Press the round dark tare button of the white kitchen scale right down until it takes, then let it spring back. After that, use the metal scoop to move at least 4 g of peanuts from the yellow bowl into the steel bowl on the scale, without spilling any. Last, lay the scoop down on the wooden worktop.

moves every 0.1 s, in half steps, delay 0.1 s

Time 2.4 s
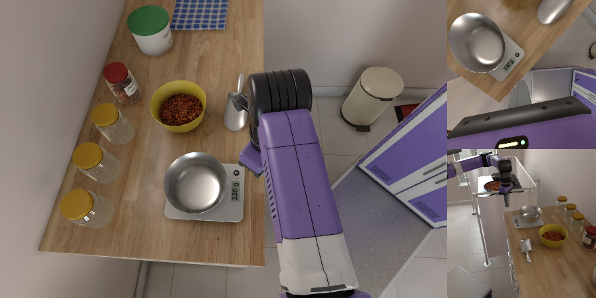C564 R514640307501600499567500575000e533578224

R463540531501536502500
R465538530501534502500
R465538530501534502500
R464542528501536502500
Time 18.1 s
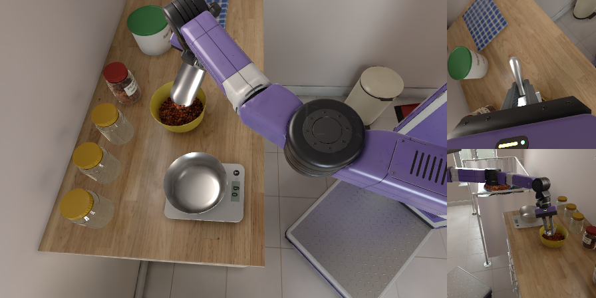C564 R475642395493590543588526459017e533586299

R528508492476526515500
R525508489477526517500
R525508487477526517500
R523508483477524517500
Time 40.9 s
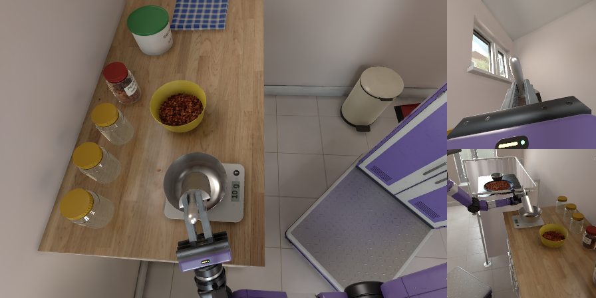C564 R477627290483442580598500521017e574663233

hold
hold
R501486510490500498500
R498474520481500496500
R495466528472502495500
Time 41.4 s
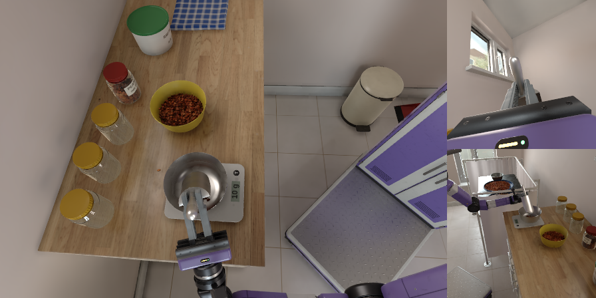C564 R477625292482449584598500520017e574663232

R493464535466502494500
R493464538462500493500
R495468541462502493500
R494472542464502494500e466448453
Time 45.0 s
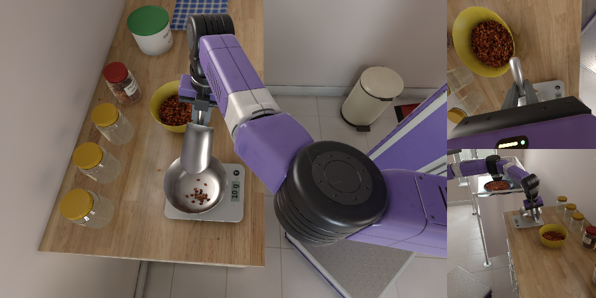C564 R477648343481597488598518490017e527575274

R527490545504496489500
R540490569507496486500
R545488578509496482500
R548492582510496484500e517506570
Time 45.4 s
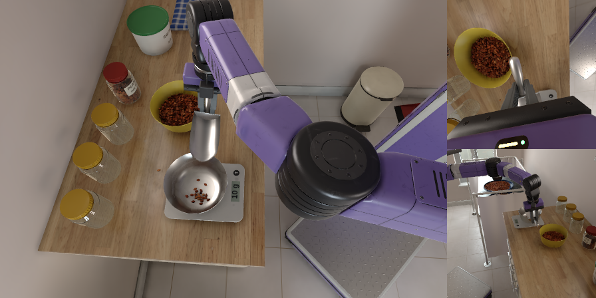C564 R483647354490599491599510493017e528576282

R550496578508498488500
R549502574506500492500
R548514569506500495500
R545532559506502498500
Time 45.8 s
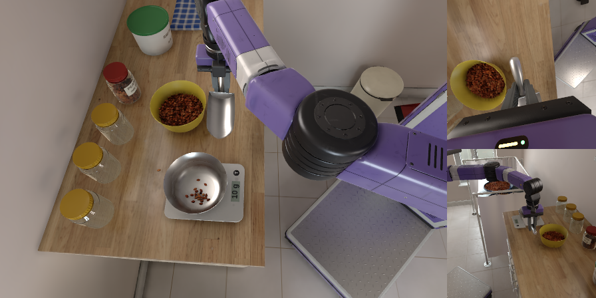C564 R493647371499600497600501495017e532579296

R541550549506506500500e509526523
R534562537e508528522
R526568525501504502500
R513568512
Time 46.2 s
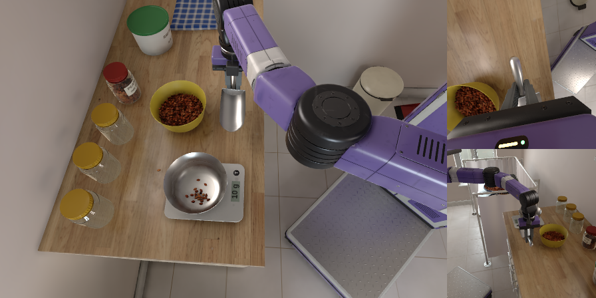C564 R501660381499600500600501492017e535585303

R505564503
R503552500
R502538499
R502524499
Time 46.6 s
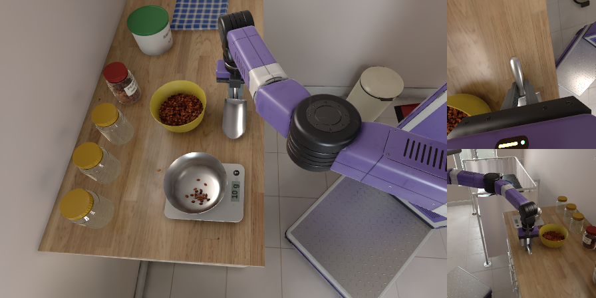C564 R502673383499600500600501491017e536593305

R502512499
R502504499
R502500499502500499500
hold
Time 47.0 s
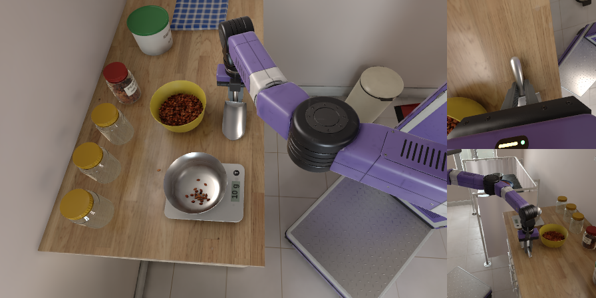C564 R502676383499600500600501491017e537596306

hold
R502498499500500500536
hold
hold
hold
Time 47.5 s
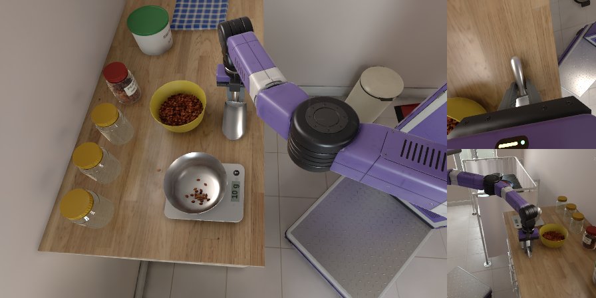C564 R502677383500600500600500491035e537596306

hold
R502496499
R502484499
R502462499e496474495
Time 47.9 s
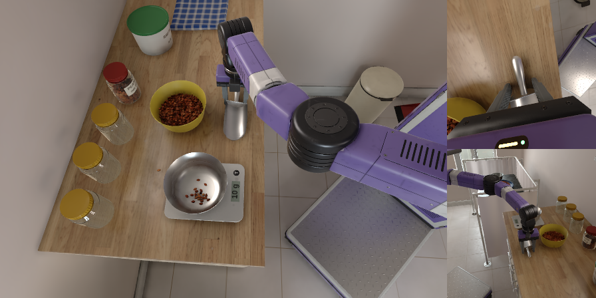C564 R502676383500600500600500491053e537595305

R502436496
R500418494
R499414490
R498420486
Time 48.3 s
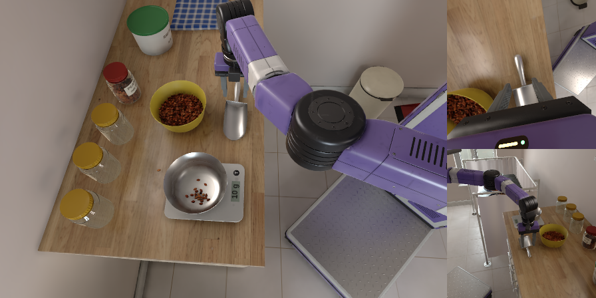C564 R502662382499600500600501491053e535589304

R497442484e494464484
R501472492
hold
hold
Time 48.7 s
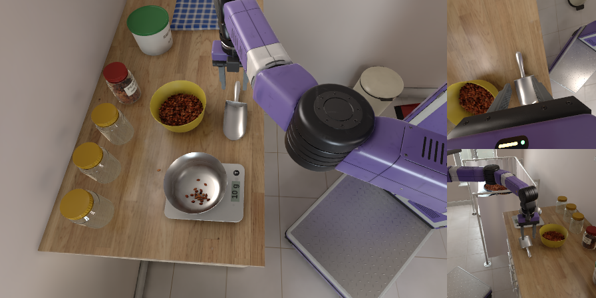C564 R501653380500600500600500491053e534582301

hold
R496486485501490502472
R487474472503480500500
R476468460503472500500
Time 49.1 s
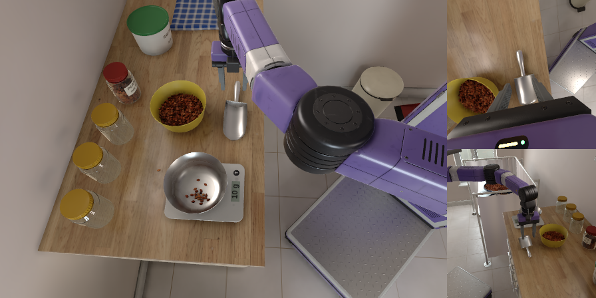C564 R499650377499600501600501499050e532581297

R473468455503466500500
R467476455503464500500
R465486456504464499500
R464492457506464500500e488494458
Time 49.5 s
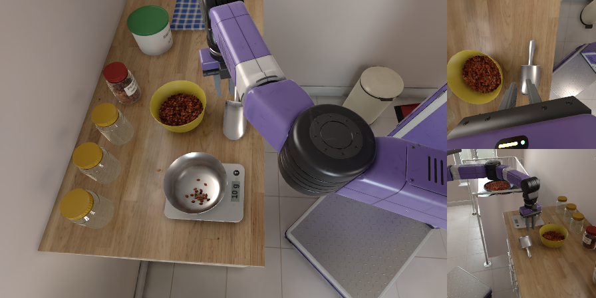C564 R493646369499600503598501522025e530579290

R462496459504464502500e490492467
R462496461504464502500
R462496461504464502500
R461498460503464503500
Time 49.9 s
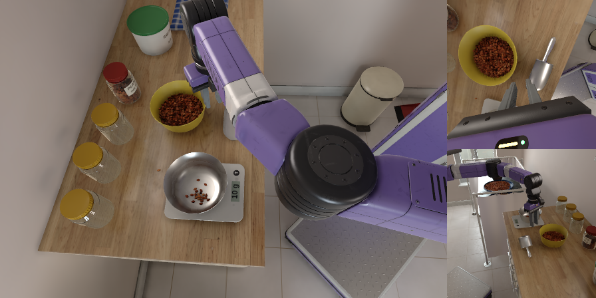C564 R484646360497600506588500548025e528578282

R459496461503464503500
R459496461505464503500
R459496461504464505500e496492474
R459498461504464505500
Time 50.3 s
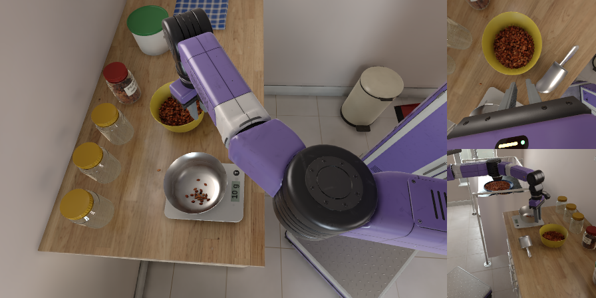C564 R475646351493599507571500570025e527579275

R459496461504464505500
R459496458503464503500
R459496461501464504500
R459498461502464506500
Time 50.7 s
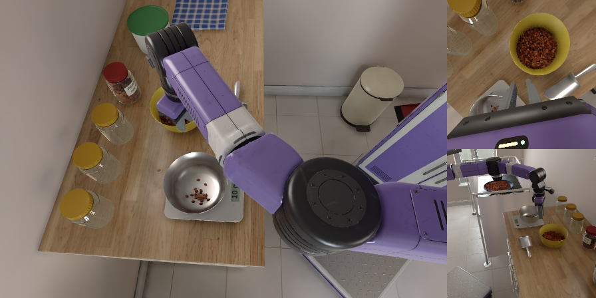C564 R466645342488599506549500587025e526578271

R459498461502462506500
R459498461502464506500e499494493
R459504461501464507500
R459514461501464507500
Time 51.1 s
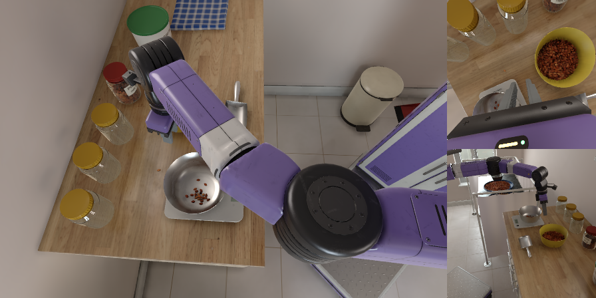C564 R456646334483598504523500597025e526578269

R459528461501464507500
R459542461501464507500
R461556463499466508500
R470566471500474506500
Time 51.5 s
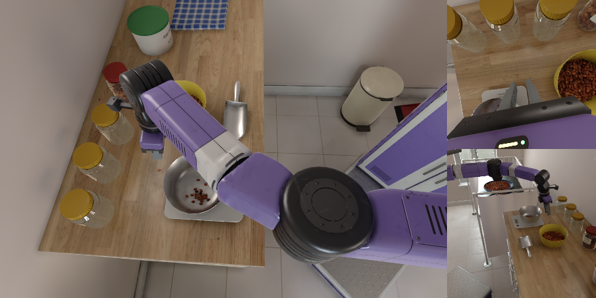C564 R447654325478597498495500600025e526582269

R482568481500482503500
R491552489500488503500e500526518
R496532495
R500512497
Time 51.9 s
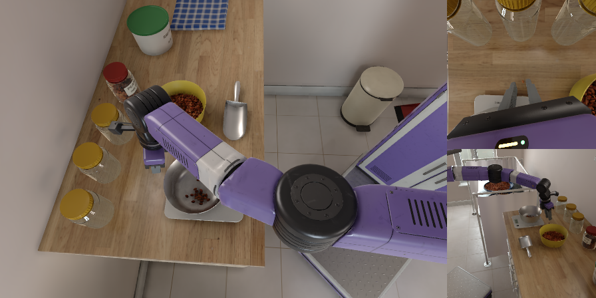C564 R443668322476597495482501598025e526590274

R502502499500500500500
hold
hold
hold
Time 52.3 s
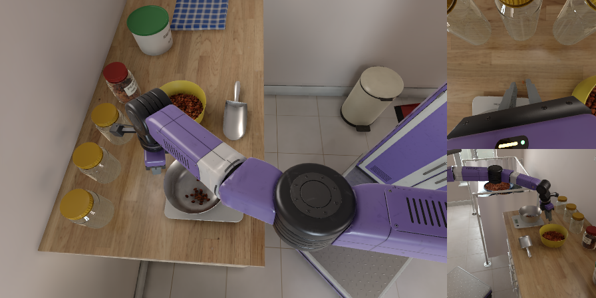C564 R443669322476597495482501598025e526591274

hold
R500500500
R500506500
R501508502
R500508500
R498508501
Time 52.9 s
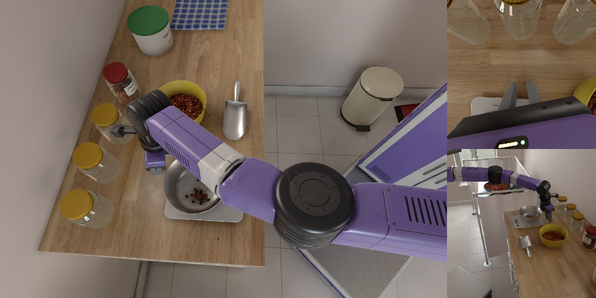C564 R442671322476597495482501598025e527592275

R498508501
R500506500
R500506500
R498508501
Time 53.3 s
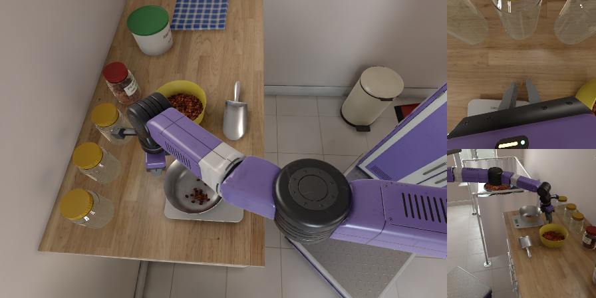C564 R442673322476597495482501598025e527594277

R498508501
R500508500
R500506500
R500504500
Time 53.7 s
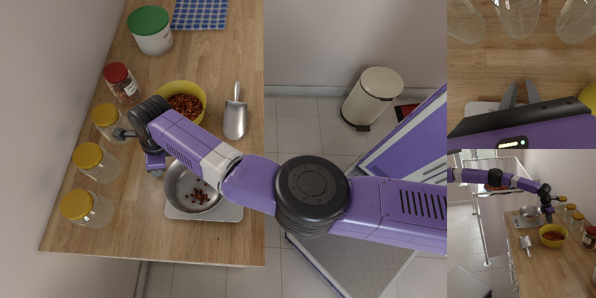C564 R441675322476597495482501598025e528595279

R501502502
hold
R502498499
R500500497
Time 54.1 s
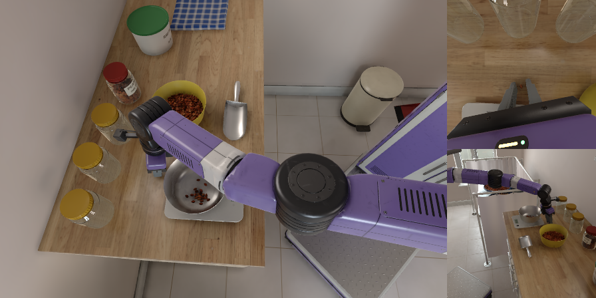C564 R441677323476597495482501598025e528596280

hold
R503500500
R503500500
R502500499
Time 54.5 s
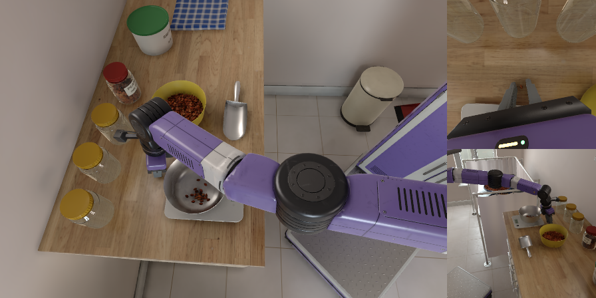C564 R441677322476597495482501598024e528597280

R502502499
R502496499
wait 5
R503496500500500500488
hold
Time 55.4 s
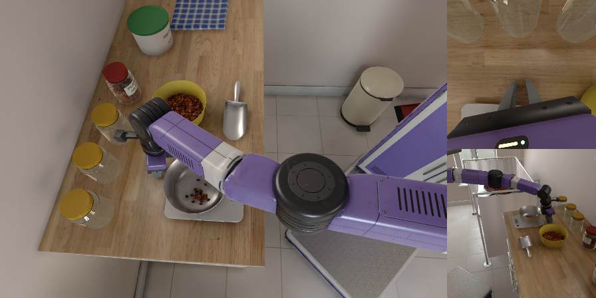C564 R441677322476597495482501598019e528597280

hold
hold
R502496499500500500496
hold
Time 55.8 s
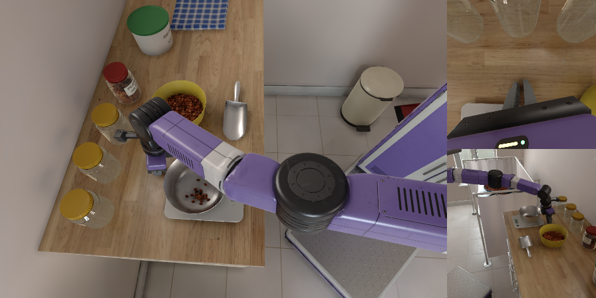C564 R441677322476597495482501598007e528597280

hold
hold
hold
hold
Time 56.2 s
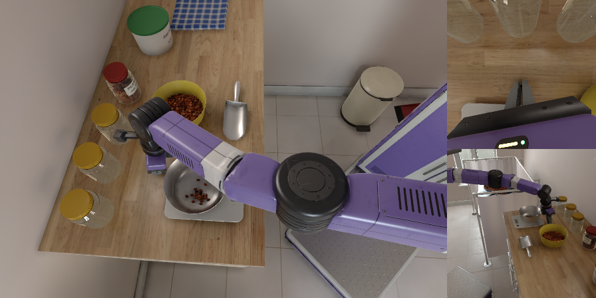C564 R441677322476597495482501598007e528597281

R502476499
R502456499
R502454499
R503466500
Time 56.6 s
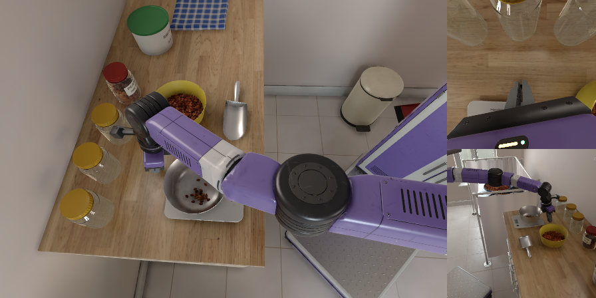C564 R441672322476597495482501598007e527594279

R503478500
hold
R502498499
hold
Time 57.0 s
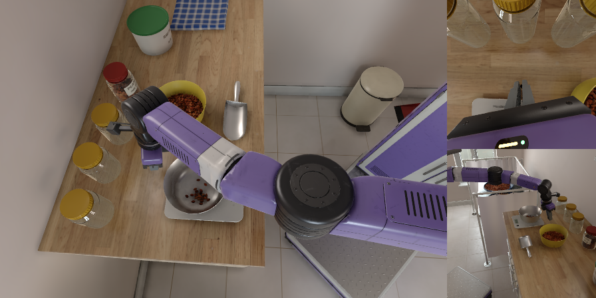C564 R441668322476597495482501598007e527592278

hold
hold
R508474509501504502500
R512452521501506502500
R519440531500508503500
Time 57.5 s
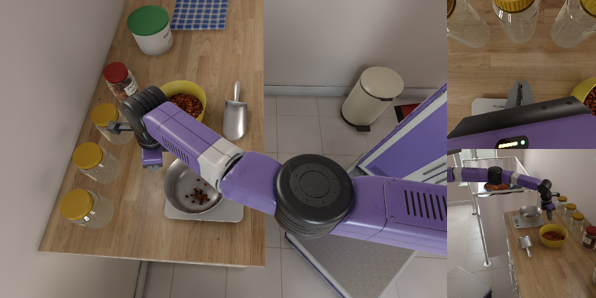C564 R441667323476597496483500599007e527591277

R525440545500512503500
R528450552500516503500
R530464561501518502500
R534474565501520502500
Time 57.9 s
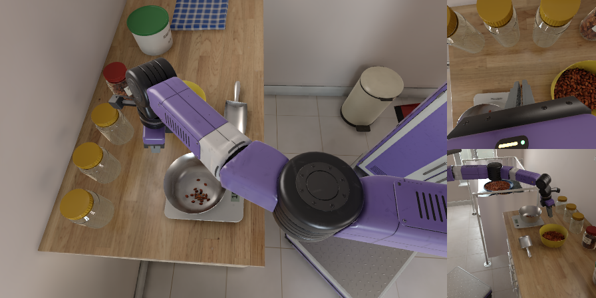C564 R446654334473596498494500600007e527585277

R535478570500522503500
R537482571500524503500
R538488573501524502500
R536502567501526502500
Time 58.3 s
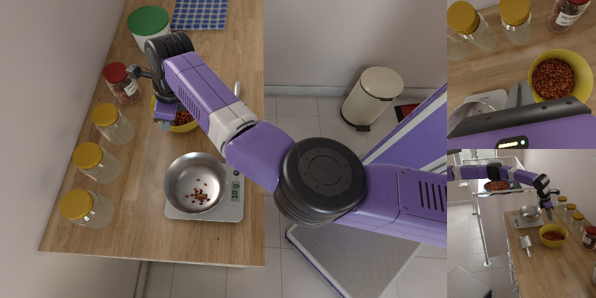C564 R453651348472596502509500600007e527584281

R534520565500526503500
R527538553500520500500e509504532
R521548540500512500500
R511544522501506502500
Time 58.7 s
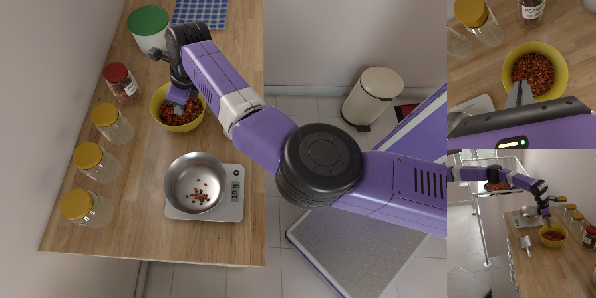C564 R460656362472596507527500596007e529585288

R508544512
R502530506
R503520503500500500515
hold
